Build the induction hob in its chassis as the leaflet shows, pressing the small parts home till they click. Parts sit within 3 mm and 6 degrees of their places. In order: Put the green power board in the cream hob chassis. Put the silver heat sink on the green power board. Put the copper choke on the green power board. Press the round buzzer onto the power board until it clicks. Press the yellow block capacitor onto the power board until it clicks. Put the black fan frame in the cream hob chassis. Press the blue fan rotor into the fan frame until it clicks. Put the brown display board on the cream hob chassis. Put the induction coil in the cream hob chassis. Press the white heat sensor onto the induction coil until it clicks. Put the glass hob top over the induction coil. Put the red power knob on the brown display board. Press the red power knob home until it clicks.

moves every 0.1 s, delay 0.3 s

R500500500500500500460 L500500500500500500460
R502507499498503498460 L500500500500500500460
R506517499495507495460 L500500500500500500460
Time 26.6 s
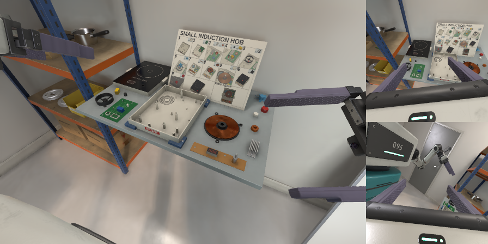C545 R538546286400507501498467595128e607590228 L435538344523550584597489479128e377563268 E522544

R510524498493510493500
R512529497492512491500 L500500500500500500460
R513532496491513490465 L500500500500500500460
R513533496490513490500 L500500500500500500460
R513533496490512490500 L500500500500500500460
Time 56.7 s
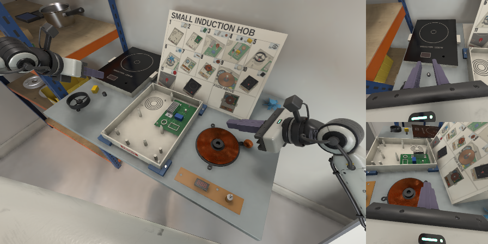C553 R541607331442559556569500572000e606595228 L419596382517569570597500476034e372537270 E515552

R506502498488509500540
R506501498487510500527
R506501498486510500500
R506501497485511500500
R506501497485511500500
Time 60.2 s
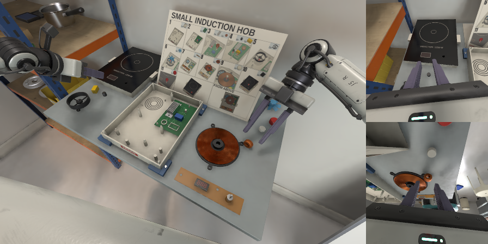C553 R559609319456580460567500426046e601557272 L419597382517570570597500476034e373537270 E515552

R500511500e501500499
R501521500500501500500e501502498
R501523500e499506498
R500521500501501500500e499507498
R500512501
hold
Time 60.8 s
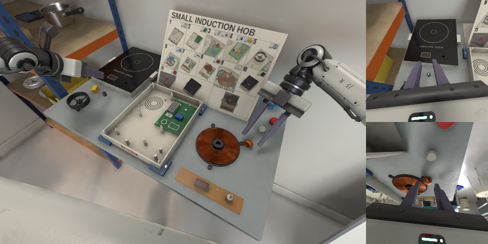C553 R559614319455580460567500425046e601557272 L419597382517570570597500476034e373537270 E515552

R500501500
hold
hold
hold
hold
hold
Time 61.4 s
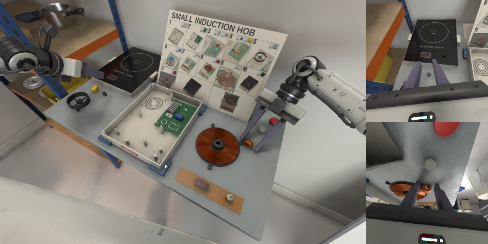C553 R559620319455580461566500425046e600559271 L419597382517569570597500476034e373537270 E515552

hold
R500500500500500500460
R500500501500500500460
R500500501500500500460
R500500500500500500467
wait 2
R500493500
R499482501
R496472503504497500500
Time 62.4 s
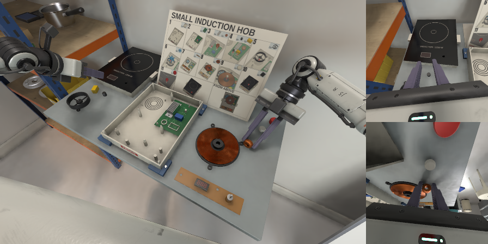C553 R559620319455580461566501425028e600559271 L419597382517569570597500476034e373537270 E515552

R491466506509493500500
R487469509512490500500
R486479511514489501500
R485488511514489501500
R486492511514490501500
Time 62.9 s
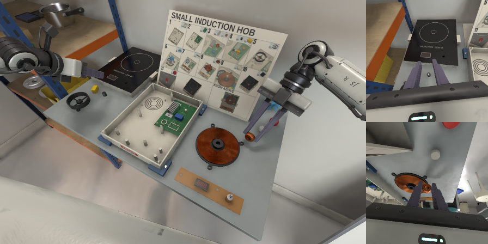C553 R557609321457583464570505428028e603555271 L419597382517569570597500476034e372537270 E515552

R485495511515489500500
R485497511515489500500
R485499511514490501500
R485500511514490501500
R485501511515489500500
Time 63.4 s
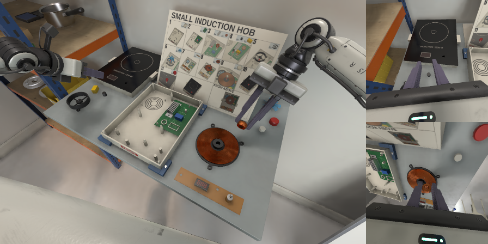C553 R549602327463591480583523449028e604551272 L419597382517569570597500476034e373537270 E515552

R484501511515489500500
R484502511515489501500
R485502511515489501500
R485502511514490500500
R484501511514490500500
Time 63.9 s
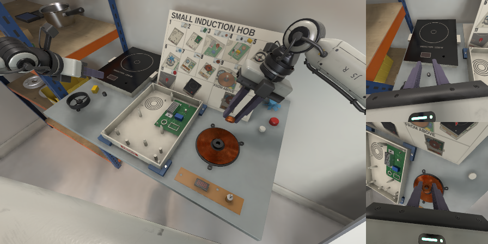C553 R540601333465594499591534476028e604552271 L419597382517569570597500476034e373537270 E515552

R483501511515489500500
R484502511515489500500
R484502511514489501500
R484501511514489501500
R484500511515490500500
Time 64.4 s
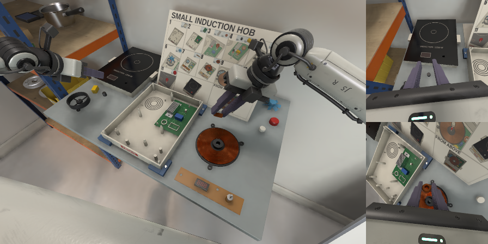C553 R531602339463591517593537506028e604555271 L419597382517569570597500476034e373537270 E515552

R484500511515490500500
R483501510515489500500
R483502510515489500500
R484502510515489501500
R484502510514489501500
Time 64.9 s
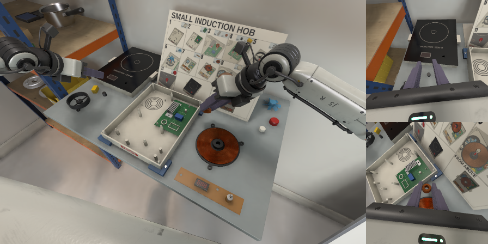C553 R522603345457584534588531535028e603559270 L419597382517569570597500476034e373537270 E515552

R483503510514490500500
R483504510515490500500
R484506509515490500500
R485508509514490500500
R487511507511492500500
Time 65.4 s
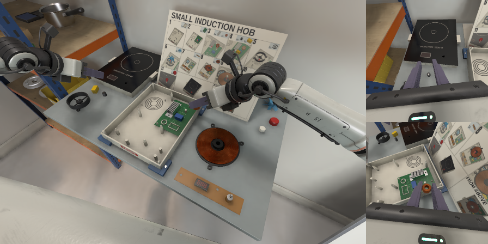C553 R513604351448572546578518560028e602564268 L419597382517569570597500476034e372537270 E515552

R491515504507495501500
R496514502504497500500
R499506501
R500501500500500500500
hold
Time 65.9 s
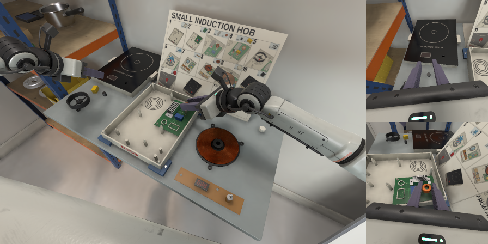C553 R505610355440561552567503574028e599570267 L419597382517569570597500476034e373537270 E515552

hold
R500504500
R500508501
R499510500
R500510500
hold
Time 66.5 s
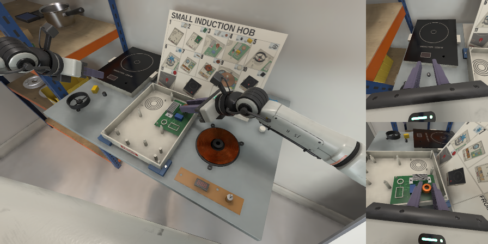C553 R505612355440560552566502575028e598571266 L419597382517569570597500476034e373537270 E515552

hold
hold
R500503499500500500510
R500503499500500500506
hold
hold
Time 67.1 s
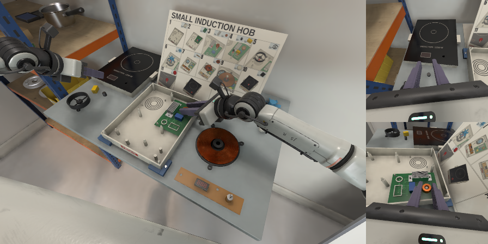C553 R505616355439560552566502575028e598572266 L419597382517569570597500476034e373537270 E515552

hold
hold
hold
hold
hold
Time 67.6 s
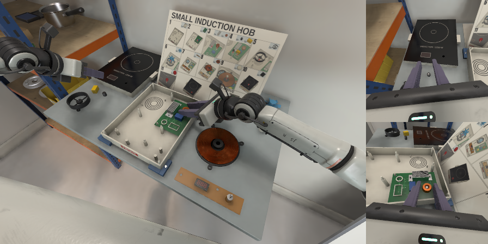C553 R505616355439560552566502575038e598573266 L419597382517569570597500476034e373537270 E515552

hold
R501488500 L499516500
R505474498 L498531500
R515463495500502500500 L498537500
R526460489500504500500 L499536499
R537466484500505500500 L499531499
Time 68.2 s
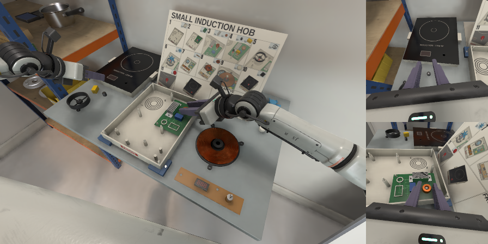C553 R505612355439560552566502575034e598572266 L419602382517570570597500476034e373537270 E515552

R544475482500505500500 L500524499
R547483480500506500500 L500513499
R549487480500506500500e534487465 L500504500
R552489484501506500500e531485464
R553489489501506500500e527485464
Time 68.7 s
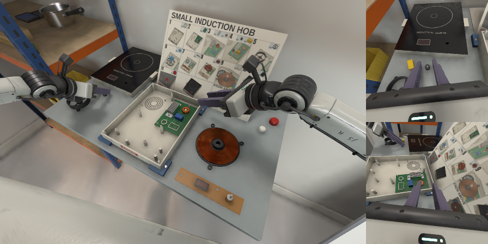C553 R524595347444560558573501569034e613565258 L418618382517570570597500476034e375541273 E515552

R554490496500505500500
R554490504500505500500
R552491514500505500500
R550494522500504500500
R547495529500503500500 L500500500
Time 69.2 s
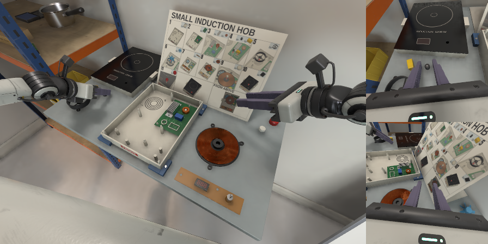C553 R553589341451559564580501560034e629557239 L418618382517569570597500476034e375542274 E515552

R544498533500503499500
R541503535501503499500
R539512533
R533526528500502500500
R525539521500503500500
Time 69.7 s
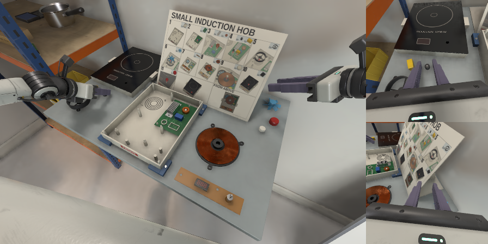C553 R579586356456559567584500555034e630554238 L418618382517569570597500476034e375541274 E515552

R515542512
R507537505
R503522502
hold
hold
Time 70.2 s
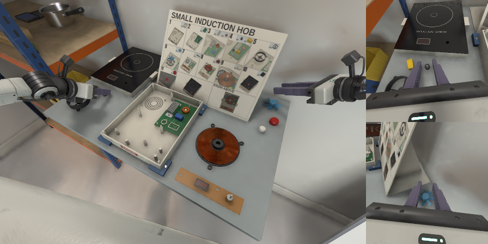C553 R593603368457559569585501552034e624561246 L418618382517570570597500476034e375541274 E515552

hold
L500500500500500500466
hold
hold
hold
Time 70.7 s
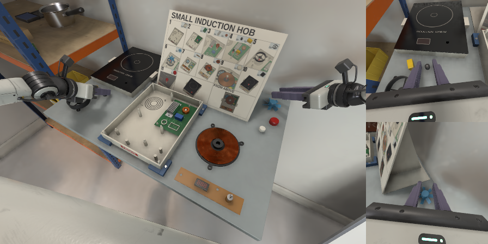C553 R593606368458559569585500552034e623563246 L418618382517569570597500476034e375541274 E515552

hold
hold
L501498500
L503490498500501500500
L508481496500503500500
L521478488499507500500
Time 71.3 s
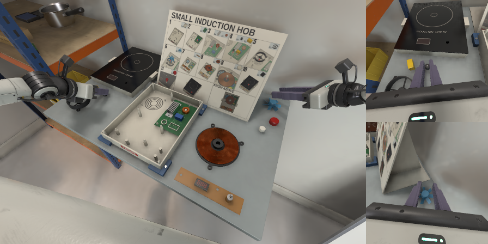C553 R593606368458559569585500552034e623563246 L418618382517570570597500476014e375541274 E515552

L534479481499511501500
L542484476499513501500
L544490475498514501500
L545493474498515500500
L546494474499515500500
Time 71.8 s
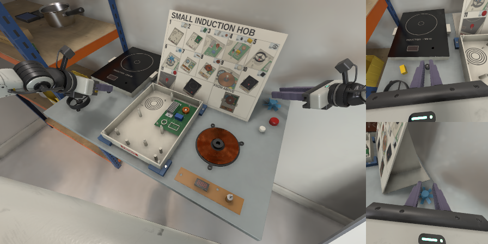C553 R593606368458559569585500552034e623563246 L430608375525570567593501464014e373539271 E515552

L545495474499515501500
L545496474498515501500
L545495473498515500500e506502512
L544495473499515500500e507501513
L544497473499515501500e510503517
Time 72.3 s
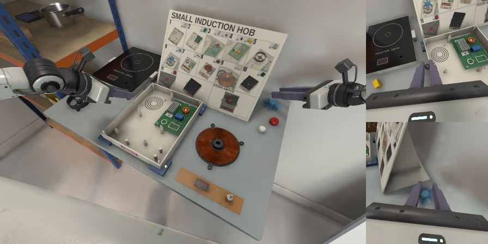C553 R593606368458559569585500552034e623563246 L455604361541572555579501439014e374539272 E515552

L544502473498514501500
L540511476499513501500
L534519479499512500500
L521522486499507500500
L509520495500503500500
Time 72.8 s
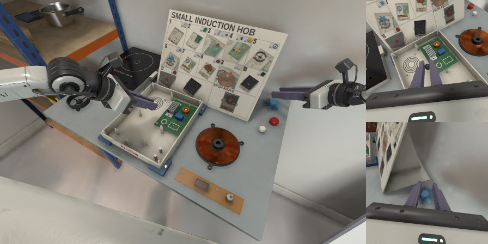C553 R593606368458559569585500552034e623563246 L480603346553574540560501420014e379541281 E515552

L502512499
hold
hold
hold
L499503499
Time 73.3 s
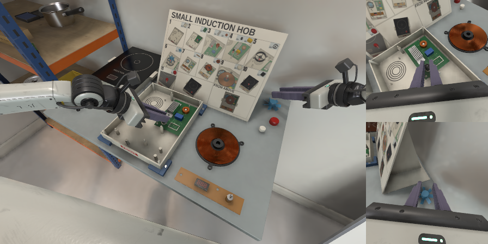C553 R593606368458559569585500552034e623563246 L488613342557575534551500414014e383546286 E515552

L499505499
L500504500
L501502501
L501502501
L502502501500500499500
L501501500502500496500
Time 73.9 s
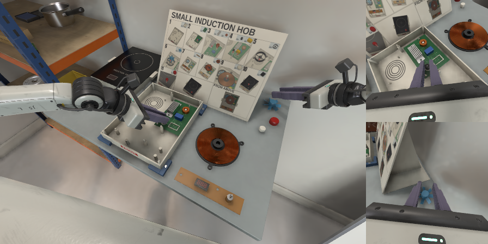C553 R593606368458559569585500552034e623563246 L487614341557575534552500414014e383547286 E515552

L500501500504500493500
L499501500503500495500
L499502499
R500501500
hold
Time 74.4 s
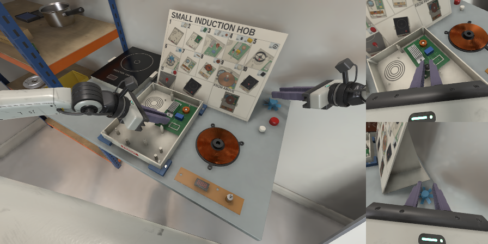C553 R593606368458559569585500552034e623563246 L488615342561571537552500414014e382547284 E515552

L499502500499500500500
hold
hold
L499508499
L498513498499500502500
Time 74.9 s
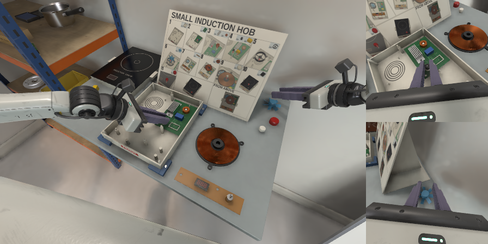C553 R593606368458559569585500552034e623563246 L488615342562569537551500414014e381547284 E515552

L497518498
L497522497
L497522498
hold
L497515498
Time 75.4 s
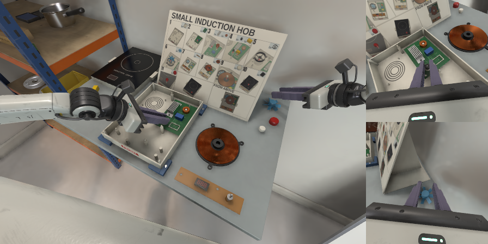C553 R593606368458559569585500552034e623563247 L488615342563568538551501414014e381548284 E515552

L498508499
L499502499497499502500
L499497499
L500496500
hold
